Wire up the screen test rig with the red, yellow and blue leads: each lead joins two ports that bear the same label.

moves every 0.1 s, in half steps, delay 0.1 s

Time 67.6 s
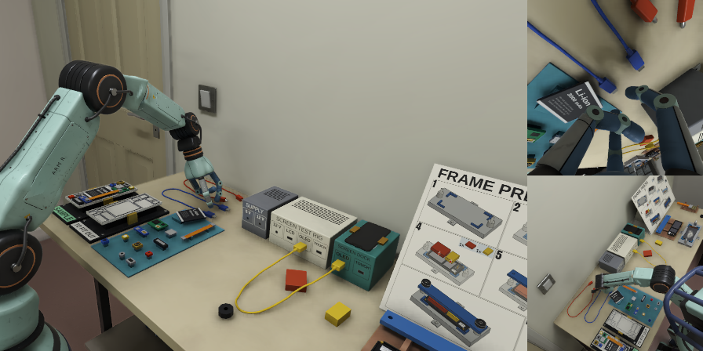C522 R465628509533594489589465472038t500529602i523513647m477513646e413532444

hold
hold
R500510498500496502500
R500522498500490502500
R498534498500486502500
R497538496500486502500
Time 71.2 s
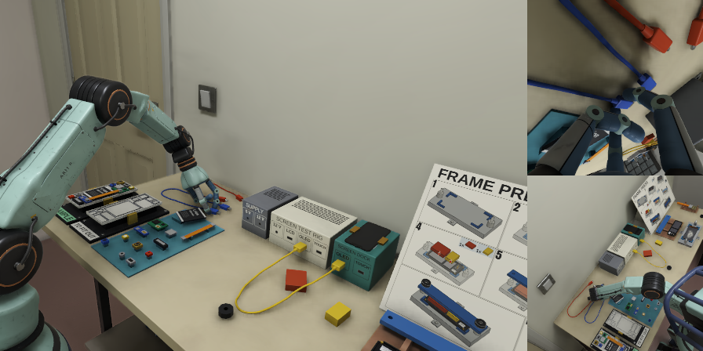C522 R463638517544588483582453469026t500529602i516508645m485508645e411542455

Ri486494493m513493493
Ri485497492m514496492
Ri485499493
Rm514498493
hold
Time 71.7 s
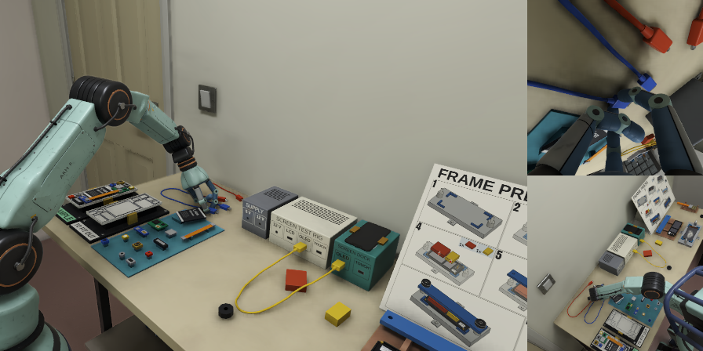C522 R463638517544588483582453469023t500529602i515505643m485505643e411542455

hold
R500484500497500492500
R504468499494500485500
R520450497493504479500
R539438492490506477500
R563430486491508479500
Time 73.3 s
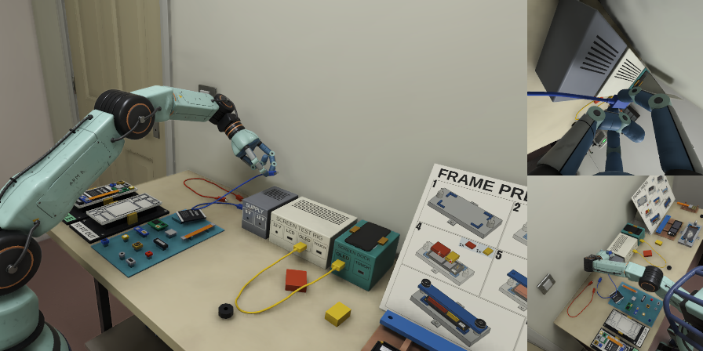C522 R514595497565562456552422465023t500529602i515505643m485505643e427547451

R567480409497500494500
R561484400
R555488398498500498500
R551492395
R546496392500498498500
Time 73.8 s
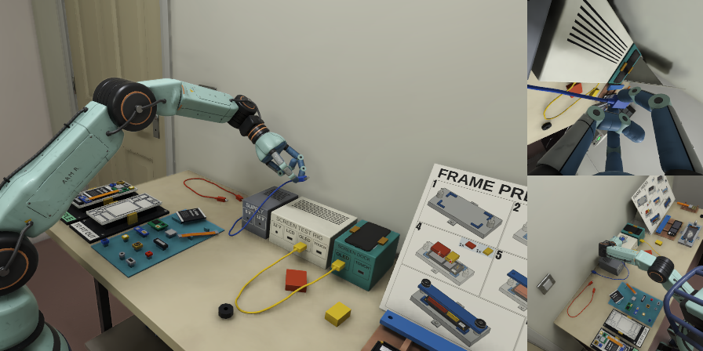C522 R532590470567559454549419467023t500529602i515505643m485505643e430537437

R538500389500498500500
R529502386
R521506386502500502500
R515508384503500504500
R508510383503500506500
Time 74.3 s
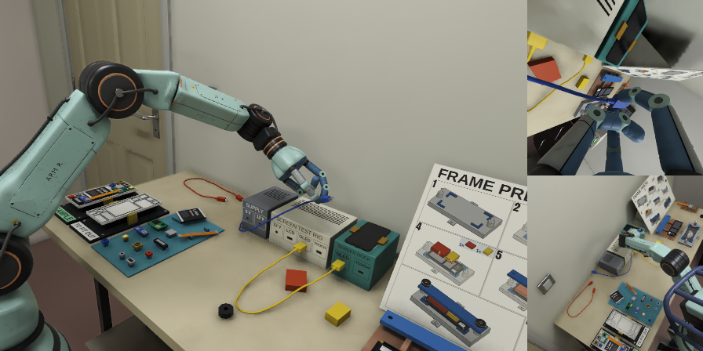C522 R541591439567560456550420467023t500529602i515505643m485505643e428527421

R502514382503500506500
R501514385503500506500
R501514385503502506500
R500516383503502506500
R500516383503500506500
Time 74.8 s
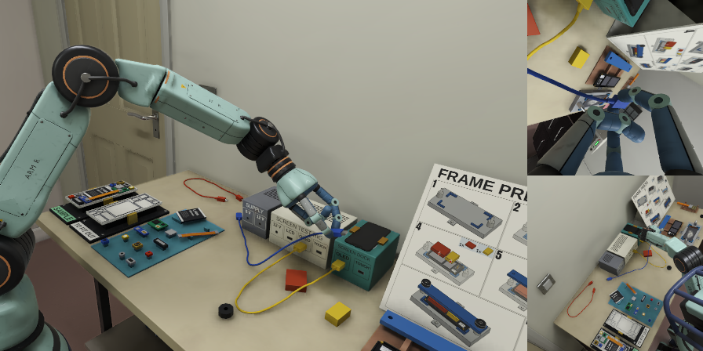C522 R541595407564564457553423464023t500529602i515505643m485505643e425521409

R501514385505500505500
R501514389
R501512399503500504500
R499512417503500506500
R499510441
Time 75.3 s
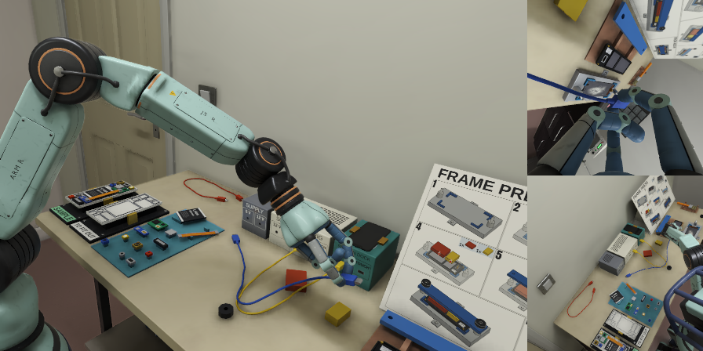C522 R542599377561569460557427462023t500529602i515505643m485505643e425519401

R500508462
R499504482
R499502496
hold
hold
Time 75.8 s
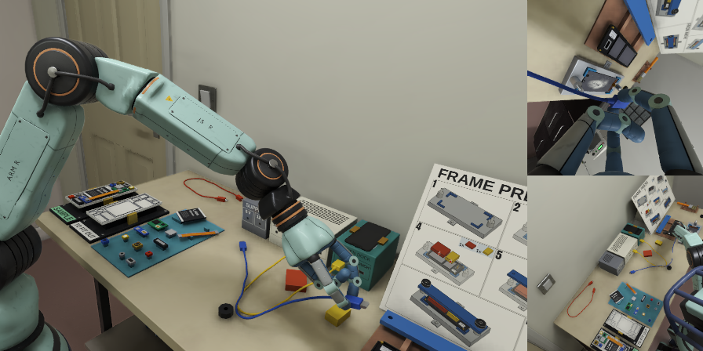C522 R541600370560569460558428462023t500529602i515505643m485505643e426520399

hold
R509502509500492502500
R519506521503482506500
R529510534503470508500
R537512543503460510500
R540512551504452512500
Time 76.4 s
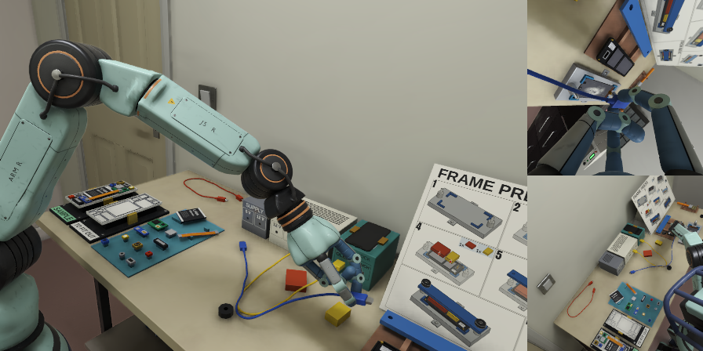C522 R546602376563573472567431471023t500529602i515505643m485505643e429521399

R541516554504446512500
R535520559502442514500
R526526567500434516500
R517532574500424516500
R502538577498420514500
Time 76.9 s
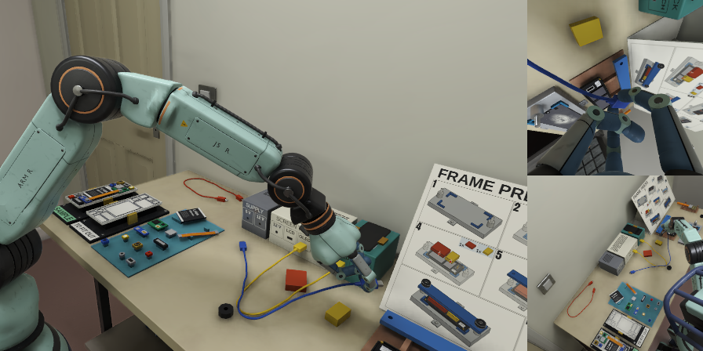C522 R555608394558581507581442511024t500529602i515505643m485505643e439528396

R490542578496420513500
R486548583494424513500
R492552578494434511500
R504550564495456507500
R514540549499474504500
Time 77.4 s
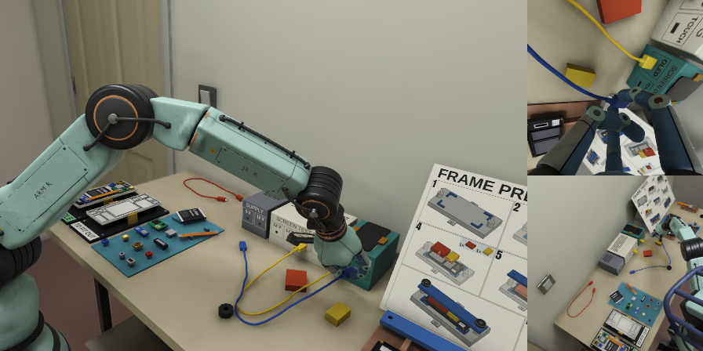C522 R553620415534588534561452563023t500529602i515505643m485505643e451539398

R515528530
R511518519
R505508507500500500500
R502502502
hold
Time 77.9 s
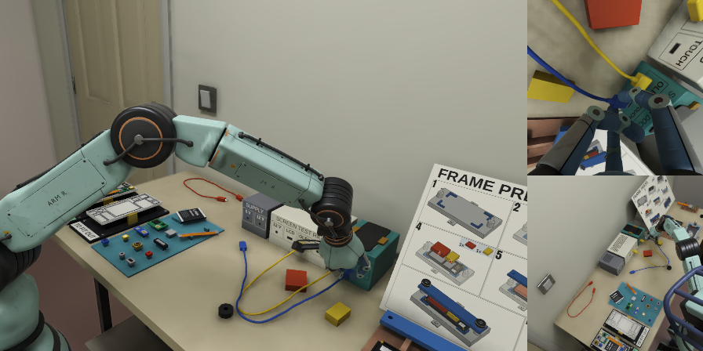C522 R556626422530588536557453568024t500529602i515505643m485505643e455543399

hold
hold
hold
R504502499500498500500
R508504499502496498500
R510504500
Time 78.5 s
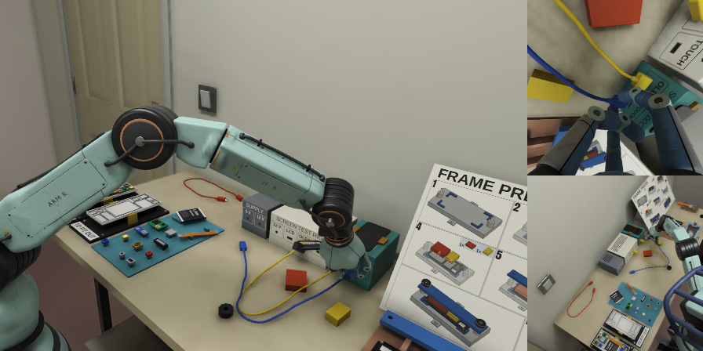C522 R557626422530588537555452568023t500529602i515505643m485505643e456544399

R510506500502498500500
R512506502502496500500
R514506502502496498500
R510506502
R509504503
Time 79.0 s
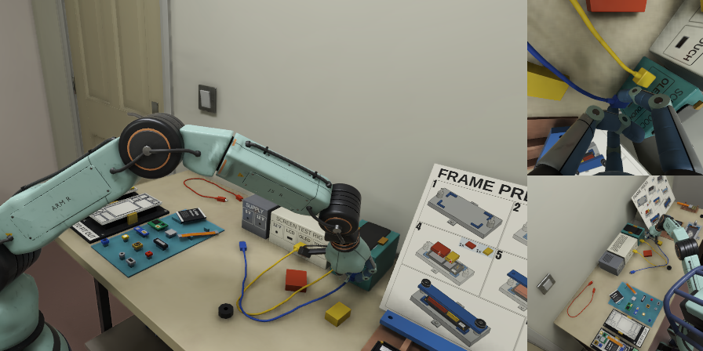C522 R560628422530587539553451569023t500529602i515505643m485505643e459548398

R509504503
R509506505
R509504507
R507500507
R505498509
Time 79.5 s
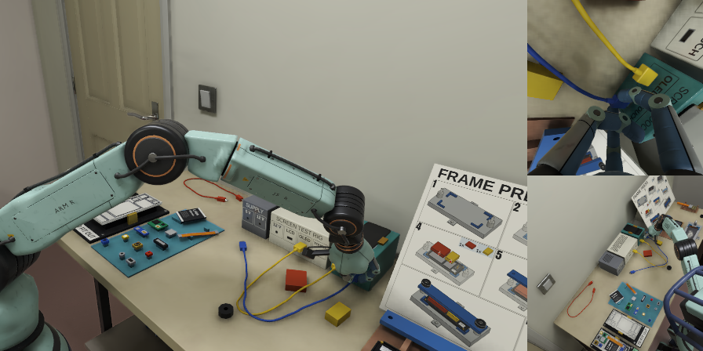C522 R562629423530587539553451569023t500529602i515504643m485504643e460550398

R508500511
R510502513
R510502513
R510502515
R511502517
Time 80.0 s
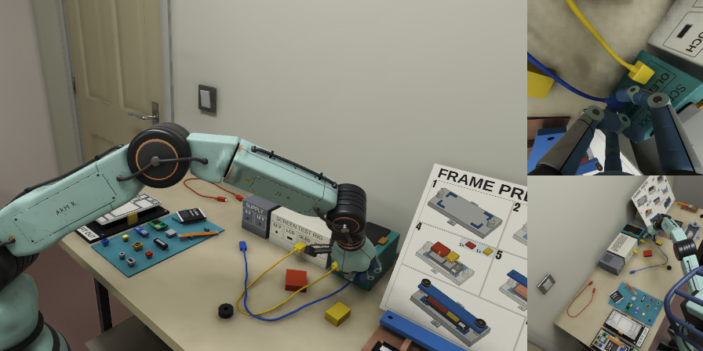C522 R564628425530587539553451569022t500529602i515500641m486500641e461552399

R513504518
R513504518
R510504515
hold
R501504504
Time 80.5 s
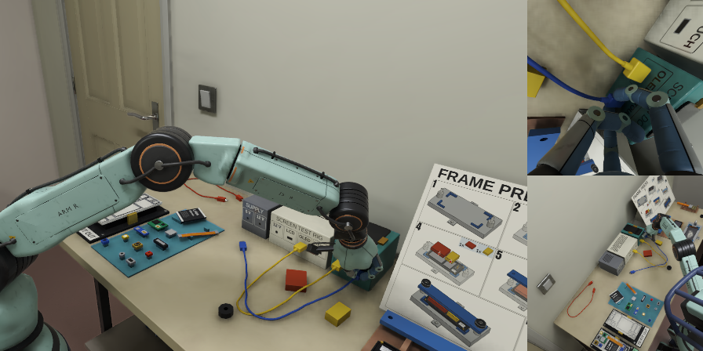C522 R565628427530587539553451569023t500529602i515497640m486497640e462554400

R496504499
R493502493
R493500491
R493500493
hold
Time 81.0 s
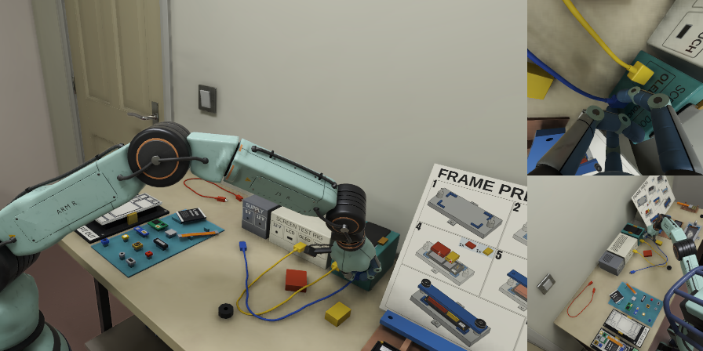C522 R563629425530587539553451569023t500529602i514504643m485504643e461551399

hold
R500500500
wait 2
Rt500499498i506503499m494503499
hold
Ri506504499m494504499
Rt500500501i506504499m493505500
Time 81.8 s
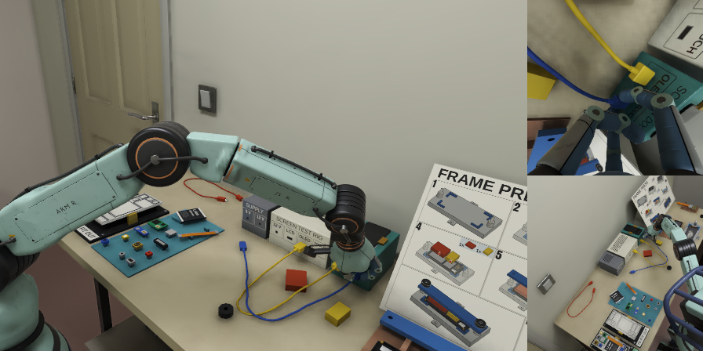C522 R563629425530587539553451569029t500528600i518507642m481507642e461551399

Ri507506502m495505502
Rt500500502i503504504m498504504
Ri499502503m501502503
Rt500500501i499501503m501501502
hold
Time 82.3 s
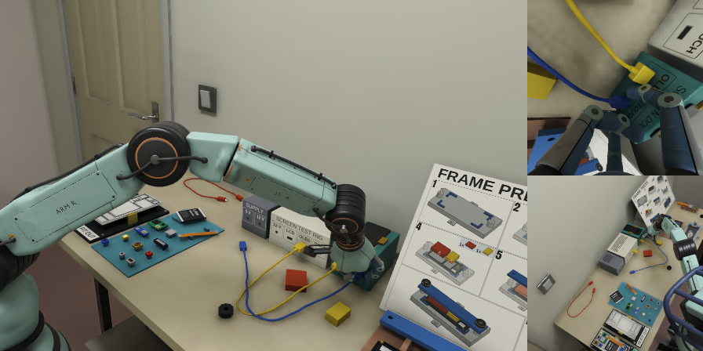C522 R563629425530587539553451569038t500528602i523513645m476513646e461551399

Rm501500501
hold
Rm501500500
R498498498
R495488495
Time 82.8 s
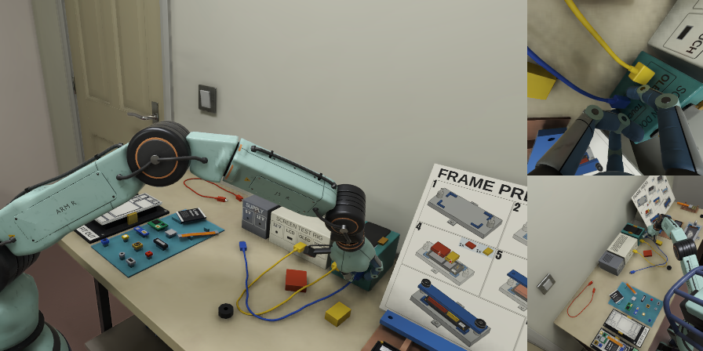C522 R563629425530587539553451569038t500528602i524513647m477513646e461551399

R489474492
R473464496500494500500
R453460507500486500500
R431468525500478502500
R416482543498470502500
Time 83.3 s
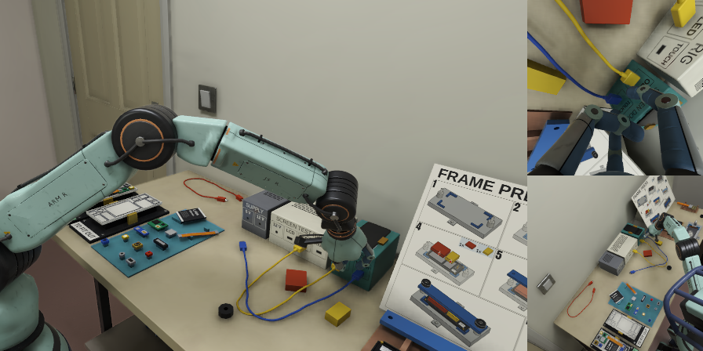C522 R552620426526587542546451574038t500528602i524513647m477513646e453541399

R409492554498466502500
R408498559498466502500
R410500558498466500500
R408500561500464500500
R410500560500464502500
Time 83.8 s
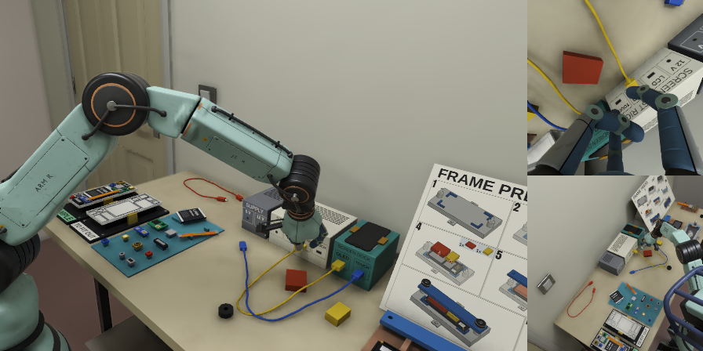C522 R527619442512588547520452585038t500528602i524513647m477513646e440530405

R408500559498464502500
R410500558498464502500
R413500556498466502500
R426500548498472502500
R439502540500476502500
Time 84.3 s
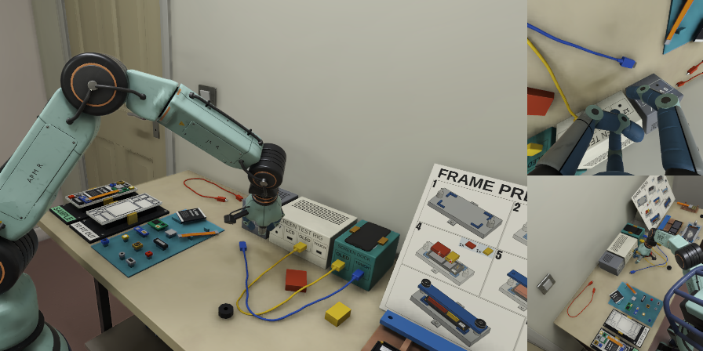C522 R503619457497588546493453588038t500528602i524513647m477513646e430524410

R458506529500482500500
R474508518500490500500
R489504508
hold
R500500500
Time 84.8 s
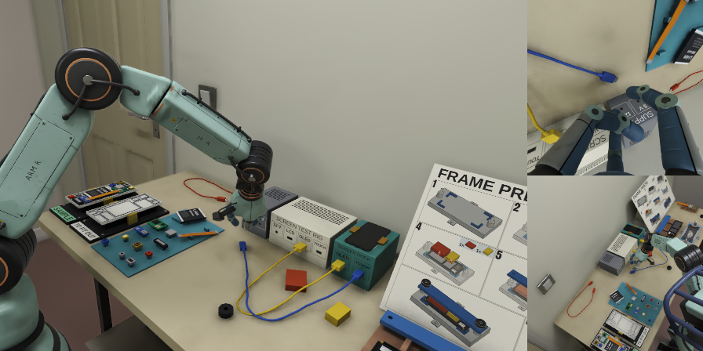C522 R496620461493588546485453587038t500528602i524513647m477513646e428523411

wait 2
R500512500
R500526498500498500500
R500540498
R500550498
R498554500
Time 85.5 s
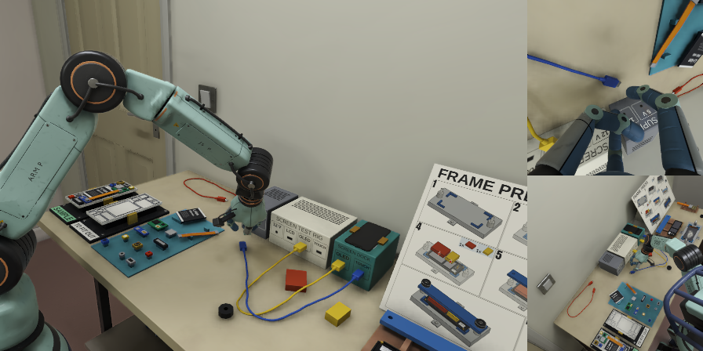C522 R496627461492588546485453587038t500528603i524513647m477513646e431525412

R498552500
R500542500
R500528498
hold
R500504500
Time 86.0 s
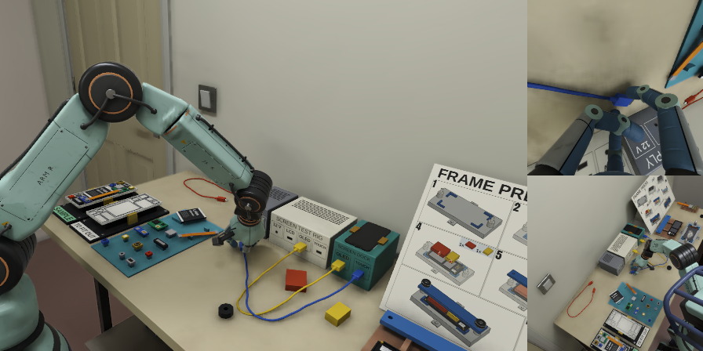C522 R496638461492588546485453587038t500528602i524513647m477513646e435528413

R500500500
hold
hold
hold
Ri494497501m506497501
Ri487492494m513493494
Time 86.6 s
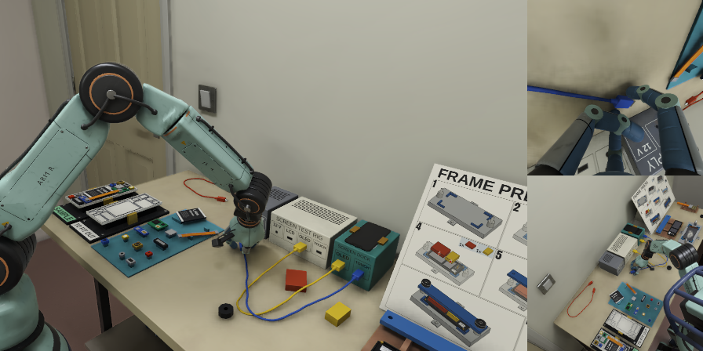C522 R496638461492588546485453587037t500528602i523513647m478512647e435528413

Ri487492494m513492494
Ri487493493m513492493
Ri486495493m513494493
Ri486497493m514497493
hold
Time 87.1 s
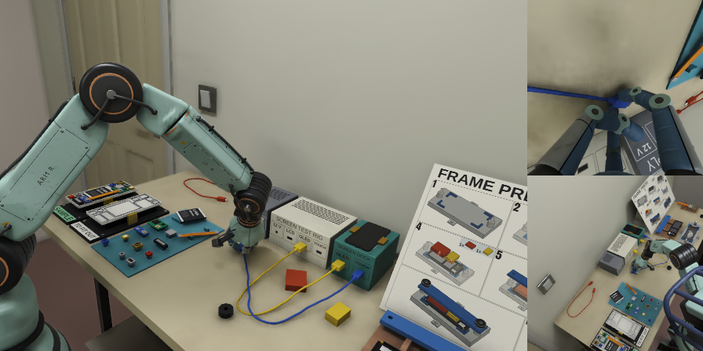C522 R496638461492588546485453587023t500528602i515505643m485504643e435528413

hold
hold
Rt500500498
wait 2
R500486500504500501500
R502470498510502502500
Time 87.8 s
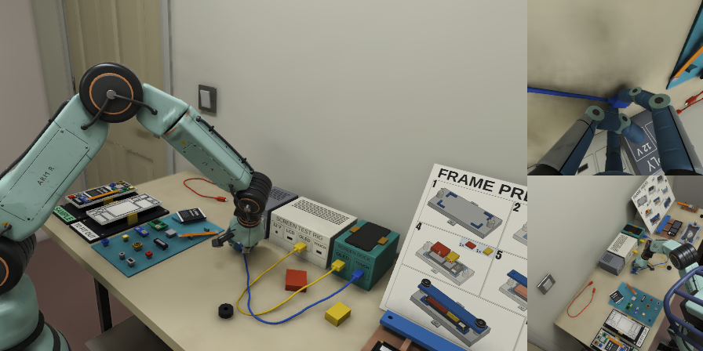C522 R495637461492588547485452586023t500528601i515505643m486504643e435528413

R513452490512512502500
R526438482512528500500
R546434469506548501500
R564438454500562500500
R576454442496566501500
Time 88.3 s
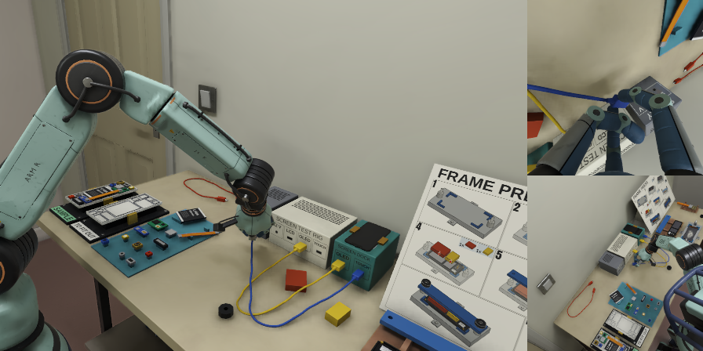C522 R506621454509584553514446583023t500528601i515505643m486504643e428522408

R579474433494564501500
R580496431492556503500
R579512437490546503500
R571528465492532503500
R560534495496522503500
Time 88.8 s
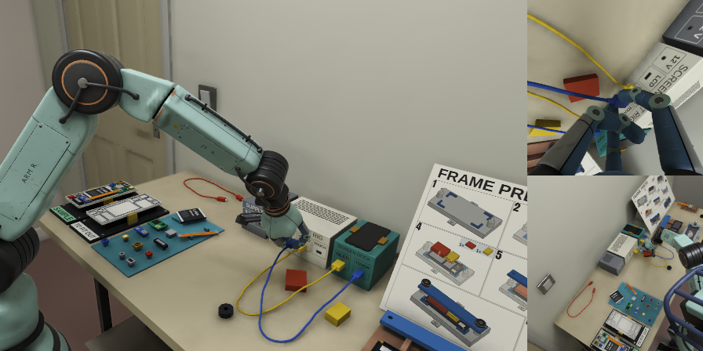C522 R528621438529588538553452570023t500528600i515505643m486504643e434525405

R538530512498512500500
R521522515
R508512511
hold
hold
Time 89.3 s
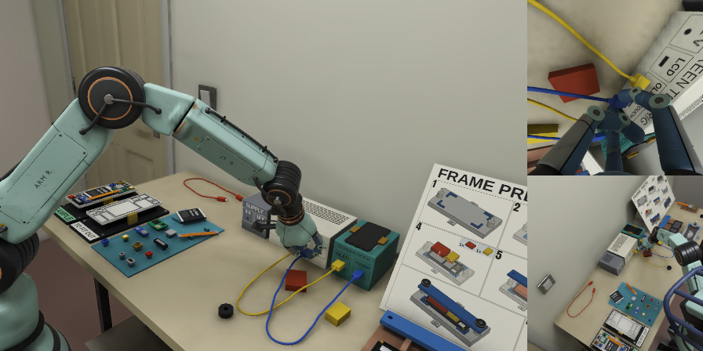C522 R534626440530588536557453568023t500528601i515505643m486504643e439529407

R500500500
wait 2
R502502500
R506504501500498498500
R508504501
R510506502
R510506502502500500500
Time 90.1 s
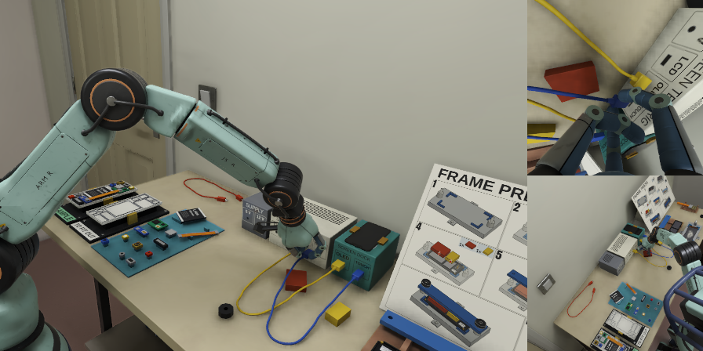C522 R535627441531588536556452568023t500528601i515505643m486504643e441531407

R510506502502500498500
R510506502
R509506505
R509504505
R509504505
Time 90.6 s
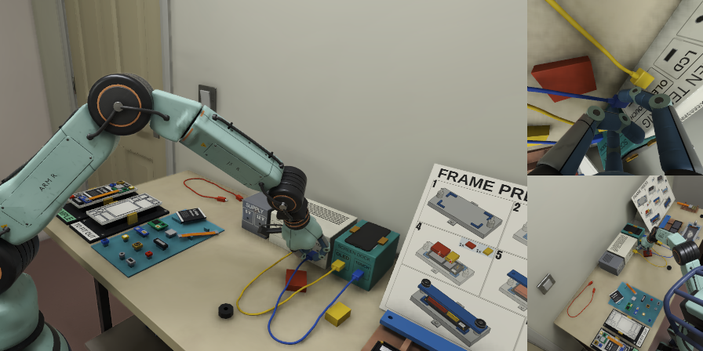C522 R538628442532587537555451568023t500528600i515505643m486504643e443533408

R507502505
R507500507
R507500509
R508500511
R508502513
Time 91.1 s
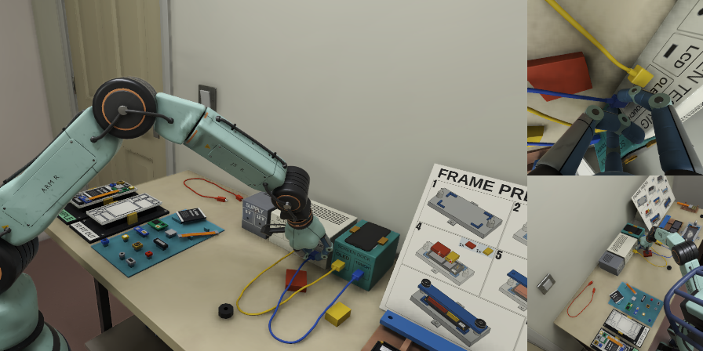C522 R540628443532587537555451568022t500528601i515503642m486502642e444534408

R508502513
R510502515
R513504516
R513504516
R513504516
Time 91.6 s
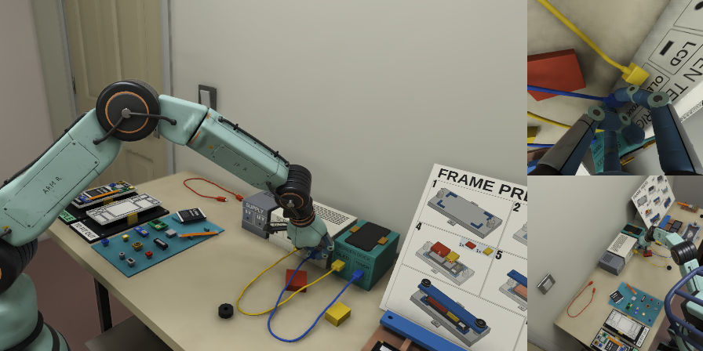C522 R541628445531588537555452568022t500528600i515498640m486497639e445535409

R512504514
hold
R503502504
R495502497
R493502493
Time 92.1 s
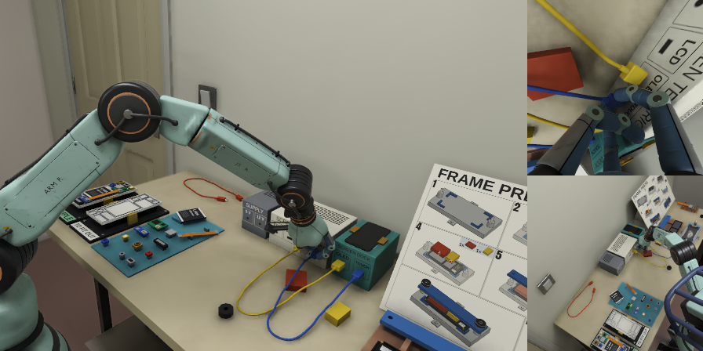C522 R541628445532587537555451568022t500528601i515500641m486499641e445535409

R491502491
hold
R498500498
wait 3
Ri506503499m494503499
hold
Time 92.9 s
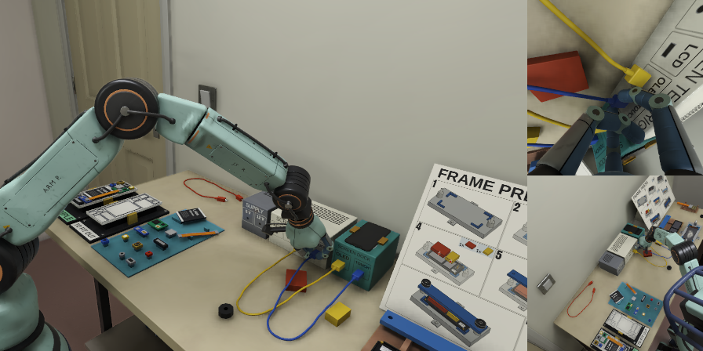C522 R540629444532587537555451568023t500528600i515505643m485504642e444534409

Rt500500501i506503499m494503499
Rt500500502i507505500m493505500
Ri505505503m495506503
Ri500503503m499504503
Ri497501502m503502502
